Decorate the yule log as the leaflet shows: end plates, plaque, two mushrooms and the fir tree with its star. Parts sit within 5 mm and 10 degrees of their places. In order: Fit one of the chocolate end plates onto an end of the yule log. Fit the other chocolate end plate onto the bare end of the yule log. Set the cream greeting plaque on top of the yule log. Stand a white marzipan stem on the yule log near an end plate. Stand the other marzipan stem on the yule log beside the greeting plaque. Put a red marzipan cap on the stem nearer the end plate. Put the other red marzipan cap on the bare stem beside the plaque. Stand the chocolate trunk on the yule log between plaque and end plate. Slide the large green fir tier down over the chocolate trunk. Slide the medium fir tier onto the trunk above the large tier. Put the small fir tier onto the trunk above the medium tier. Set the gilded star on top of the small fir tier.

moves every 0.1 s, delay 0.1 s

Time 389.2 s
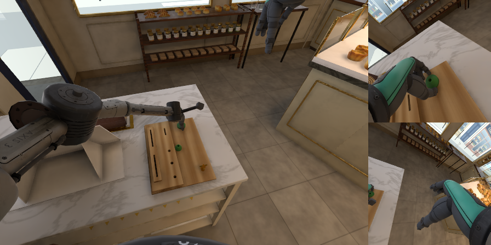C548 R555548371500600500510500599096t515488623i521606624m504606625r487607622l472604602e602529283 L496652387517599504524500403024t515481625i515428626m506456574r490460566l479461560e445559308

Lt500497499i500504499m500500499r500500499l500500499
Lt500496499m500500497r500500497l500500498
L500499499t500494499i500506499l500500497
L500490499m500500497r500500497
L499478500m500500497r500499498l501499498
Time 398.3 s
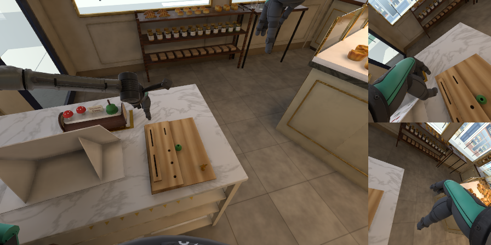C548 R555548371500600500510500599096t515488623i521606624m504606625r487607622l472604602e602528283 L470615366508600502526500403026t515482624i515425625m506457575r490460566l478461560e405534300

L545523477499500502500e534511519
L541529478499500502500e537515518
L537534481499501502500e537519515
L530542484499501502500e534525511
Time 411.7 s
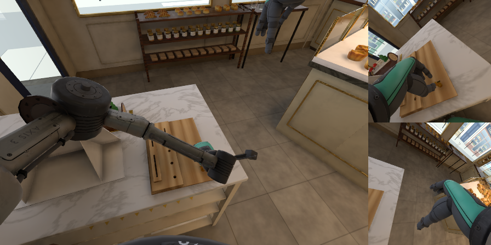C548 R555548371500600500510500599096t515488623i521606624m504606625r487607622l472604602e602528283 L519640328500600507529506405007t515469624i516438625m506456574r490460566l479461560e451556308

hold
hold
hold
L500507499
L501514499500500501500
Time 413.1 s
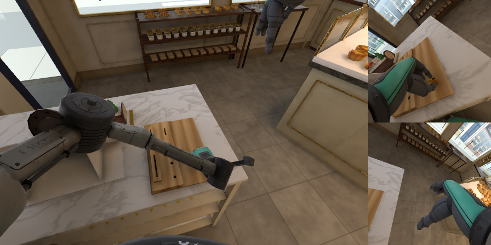C548 R555548371500600500510500599096t515488623i521606624m504606625r487607622l472604602e602528283 L519648328499600507529507405004t515467624i516439625m506456574r490460566l479461560e451563306

Lt500496500i500504500
hold
Lt500496500i501504500
Lt500496500i501504500
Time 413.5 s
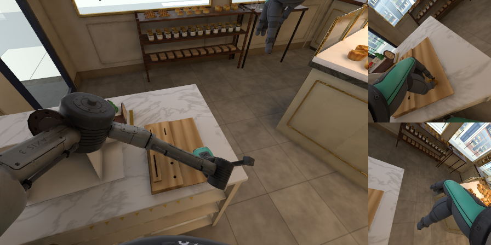C548 R555548371500600500510500599096t515488623i521606624m504606625r487607622l472604602e602528283 L519648328499600507529507405000t515463624i516443625m506456574r490460566l479461560e451563306

Lt500498500i500503500
Lt500497498i500504498r500500499l500500499
Lt501492497i501508497m500500497r500500497l500500498
Lt501488495i502511495l501500497
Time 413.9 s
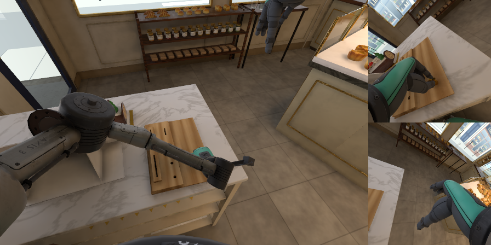C548 R555548371500600500510500599096t515488623i521606624m504606625r487607622l472604602e602528283 L519648328499600507529507405000t515462624i516445625m506456574r490460566l479461559e451563306

L500498500m500500497r500500497
L500489500i502511496m500500497r500500497l501499497
L498477501m500500497r500500497
L493463504m500500497r500500497l500500498
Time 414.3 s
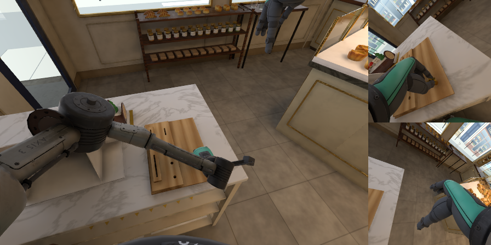C548 R555548371500600500510500599096t515488623i521606624m504606625r487607622l472604602e602528283 L519645328499600507529507405000t515460623i516446625m507456570r490460562l479461556e449561307

L488455508t502489497m500500497r500500497l500500498e480474509
L480453513500499500500e473470508
L472456517m500500497r500499497l500499498e467471505
L465461521e460474501
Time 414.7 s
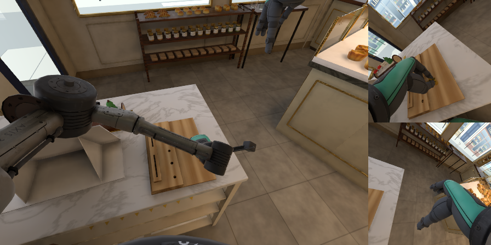C548 R554548371500600500510500599096t515488623i521606624m504606625r487607622l472604602e602528283 L513628332499600507530507405000t515461624i517446625m507456567r490460559l479460553e439551310

L462467524m500500497l500499498e459475498
L458473526
L456477528m500499498r499499499l500499499
L455480529
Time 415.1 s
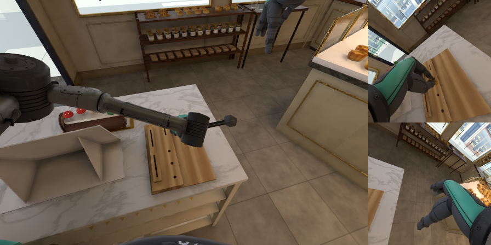C548 R555548371500600500510500599096t515488623i521606624m504606625r487607622l472604602e602529283 L497615342499600507530507405000t515460624i517446625m507456564r490459557l478459551e421542307

L455483529e463484485
L454487529t502489496r500498499
L453489530
L453491530
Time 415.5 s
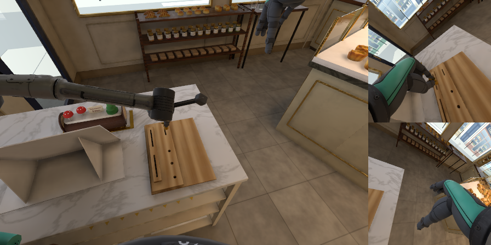C548 R555548371500600500510500599096t515488623i521606624m504606625r487607622l472604602e602529283 L479608354499600507529507405000t515460624i517446625m507455563r490458556l478458551e406537300

L453492530
L453493530e478493483
L452495530
L452496531
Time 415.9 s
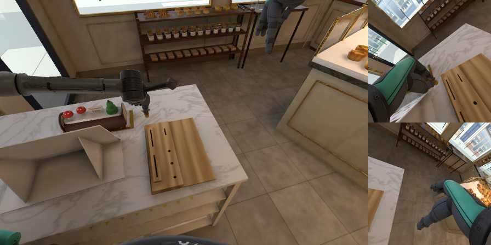C548 R555548371500600500510500599096t515488623i521606624m504606625r487607622l472604602e602529283 L460605366499600507529507405000t515460624i517445625m507455563r490457556l478458551e397535293

L452497531
L452497531501499500500
L452498530
L452499530e496498496
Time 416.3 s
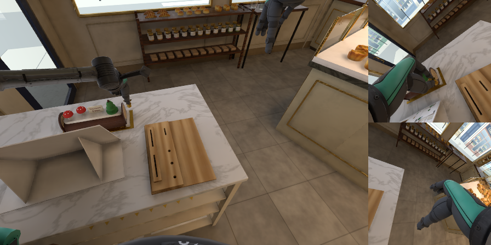C548 R555548371500600500510500599096t515488623i521606624m504606625r487607622l472604602e602528283 L440604378499600508530508405000t515460624i517445625m507455563r490457556l478458551e392535288

L452501530
L454505530
L458511527
L471516519
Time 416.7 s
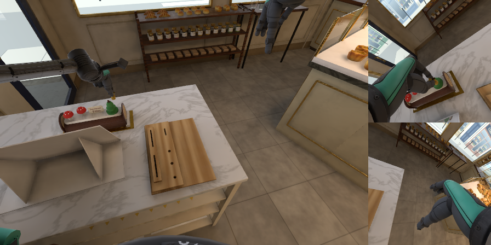C547 R554548371500600500510500599096t515488623i521606624m504606625r487607622l472604602e602529283 L421606390499600508530508405000t515460624i517445625m507455563r490457556l478458551e393536289

L484517511
L495513504
hold
hold
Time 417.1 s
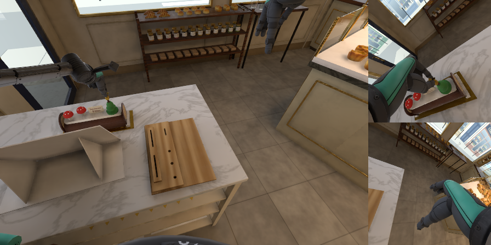C548 R555548371500600500510500599096t515488623i521606624m504606625r487607622l472604602e602529283 L415612394499600508530508405000t515460624i517445625m507455563r490457556l478458551e394539290

L500499499
hold
hold
hold
L500501500500499501500
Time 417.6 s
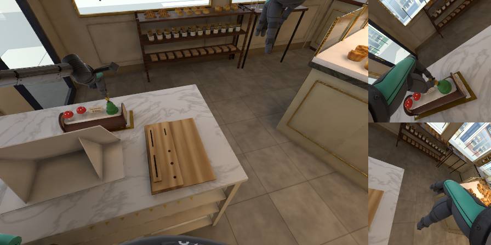C548 R555548371500600500510500599096t515488623i521606624m504606625r487607622l472604602e602529283 L414612394499600508530508405000t515460624i517445625m507455563r490457556l478458551e394539290

L501502500501496502500
L501503500501496502500
hold
hold
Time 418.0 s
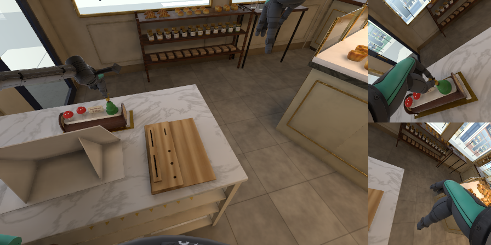C548 R555548371500600500510500599096t515488623i521606624m504606625r487607622l472604602e602529283 L414613394497600509534510406000t515460624i517445625m507455563r490457556l478458551e395539291

L500500500
L500501499
hold
L500502500
L500502500
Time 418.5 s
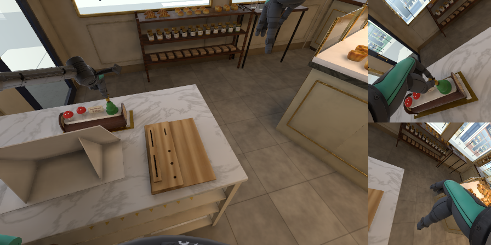C548 R555548371500600500510500599096t515488623i521606624m504606625r487607622l472604602e602529283 L414613394497600509534510406000t515460624i517445625m507455563r490457556l478458551e395539291

L500504500
L500504500
L500504500
L500503500
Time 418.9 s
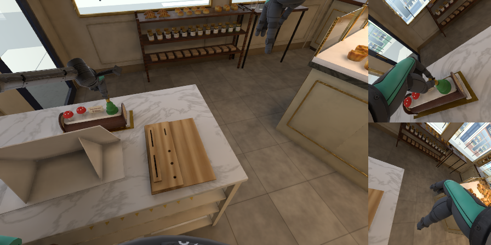C548 R555548371500600500510500599096t515488623i521606624m504606625r487607622l472604602e602529283 L414615394497600509534510406000t515460624i517445625m507455563r490457556l478458551e395540291

hold
hold
L500500499
hold
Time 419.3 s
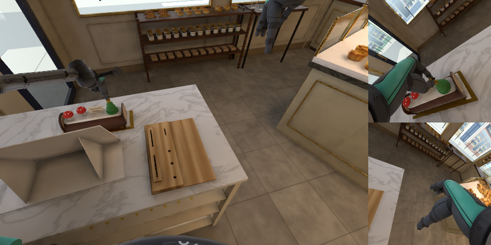C548 R555548371500600500510500599096t515488623i521606624m504606625r487607622l472604602e602529283 L414615394497600509534510406000t515460624i517445625m507455563r490457556l478458551e395540291

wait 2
Lt501495498i501506498
Lt500499500i500501500
Lt500501500i500499500
Lt500501500i500498500
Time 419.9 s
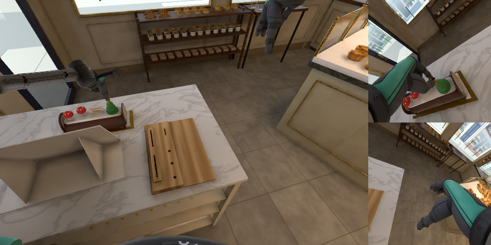C548 R555548371500600500510500599096t515488623i521606624m504606625r487607622l472604602e602529283 L414615394497600509534510406000t515462624i516445626m507455563r490457556l478458551e395540291

Lt500502500i500498500
Lt500503500i499497500
Lt500503500i499497500
Lt500503500m500502503r500502504l500501501
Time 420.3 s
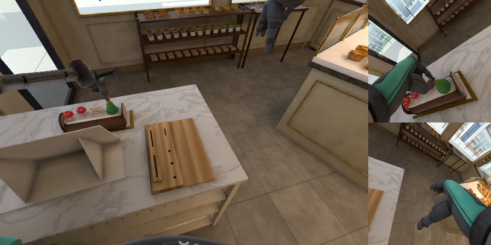C548 R555548371500600500510500599096t515488623i521606624m504606625r487607622l472604602e602529283 L414615394497600509534510406001t515464624i516442625m507455563r490457556l478458551e395540291

Li500498500m500501504r500501503l501502505
Lt500502500m500501508r500502507l500501504
Li500499500r500500504l500501503
Lr500500504l500500502
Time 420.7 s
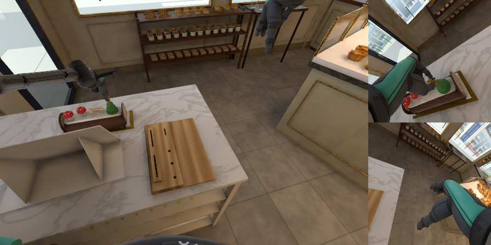C548 R555548371500600500510500599096t515488623i521606624m504606625r487607622l472604602e602529283 L414615394497600509534510406004t515467624i516440625m507457569r490459561l478460555e395540291

L500494500m500500502r500500502
L500486500m499500502r500500502l501500502e498491499
L500473500t500506500i499494500r500500502
L501462499t500511500i499489500m500500502r500500502l500500502
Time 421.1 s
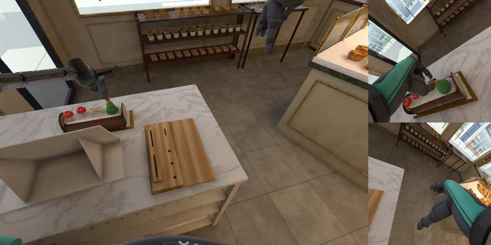C548 R555548371500600500510500599096t515488623i521606624m504606625r487607622l472604602e602529283 L414612394497600509534510406004t515467624i516439625m506457572r490459564l478460557e395537291

L501454497t500513500i499487500r500501501l500500502
L501451493m500500501r500501501
L503452486
L504455479
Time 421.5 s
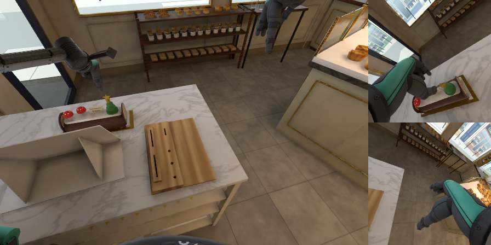C548 R555548371500600500510500599096t515488623i521606624m504606625r487607622l472604602e602528283 L415594392497599509534510406024t515480624i515426626m506456574r490460566l478460559e390532286

L506464470e485489480
L507476463e483493476
L508491464
L505503473
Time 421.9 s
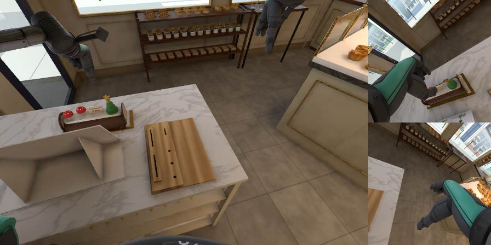C548 R555548371500600500510500599096t515488623i521606624m504606625r487607622l472604602e602528283 L417581380496599510534510406025t515481624i515426625m506456574r490460566l478460559e384529277

L503508485499499500500
L501506494
L501502499
hold
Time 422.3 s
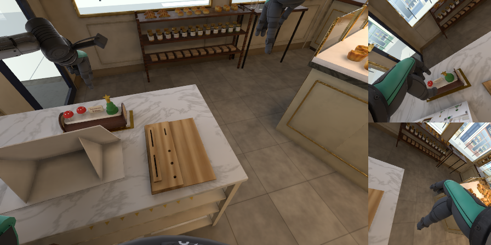C548 R555548371500600500510500599096t515488623i521606624m504606625r487607622l472604602e602529283 L418582375496599509534510407025t515481624i515426625m506456574r490460566l478460559e382530275

hold
hold
hold
hold
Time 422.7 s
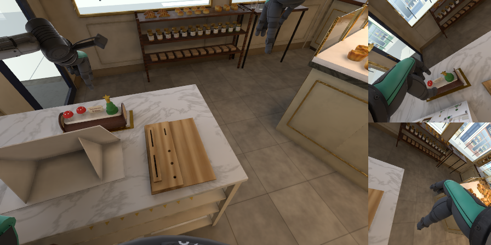C548 R555548371500600500510500599096t515488623i521606624m504606625r487607622l472604602e602529283 L418583375496600509534510407025t515481624i515426625m506456574r490460566l478460559e382530275

hold
hold
hold
hold
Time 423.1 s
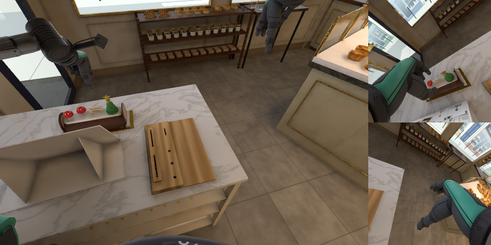C548 R555548371500600500510500599096t515488623i521606624m504606625r487607622l472604602e602529283 L418583375496600509534510407025t515481624i515426625m506456574r490460566l478460559e382530275

hold
hold
hold
hold
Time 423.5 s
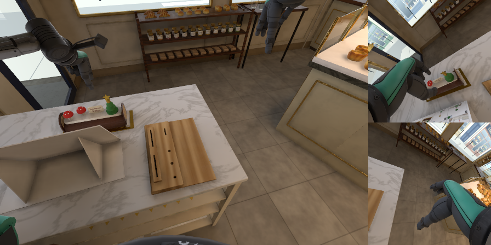C548 R555548371500600500510500599096t515488623i521606624m504606625r487607622l472604602e602529283 L418583375496600509534510407025t515481624i515426625m506456574r490460566l478460559e382530275

done
